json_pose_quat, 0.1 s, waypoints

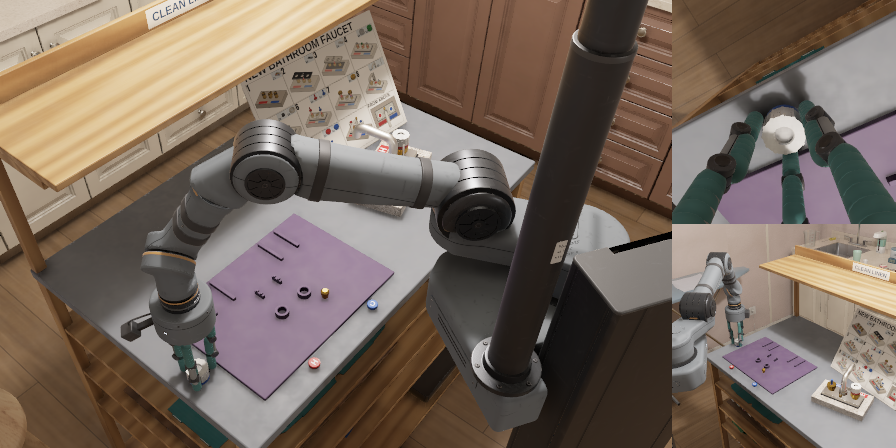R 274 548 23, 0 0 -100, 68 73 0, 42. Base. Camera -472 540 1072, 68 -23 -70, -32 -95 0
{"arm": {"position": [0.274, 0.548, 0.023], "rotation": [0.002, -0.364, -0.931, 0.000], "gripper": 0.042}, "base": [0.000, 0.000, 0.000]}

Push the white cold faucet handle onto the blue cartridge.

{"arm": {"rotation": [0.002, -0.363, -0.932, -0.001], "gripper": 0.025}}
